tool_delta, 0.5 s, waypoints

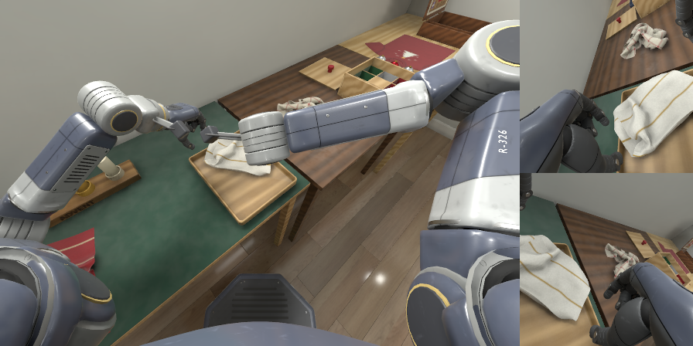R 15 395 345, 4 99 13, 14 -14 98, 26, tips 15 18 125, 15 75 126, 6 43 75, -10 40 66, -22 39 60. L -177 394 397, 4 99 13, -41 14 -90, 26, tips 15 -18 124, 15 -75 126, 7 -43 75, -10 -40 66, -22 -39 60. Base. Head 0 55. Camera 557, 0 82 57, 100 0 0

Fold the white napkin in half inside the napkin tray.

R523512626512515495499t500501500i500499500m500500500r500500500l500500500 L511496627488517517501t500500501i500500500m500500500l500500500 B500500500
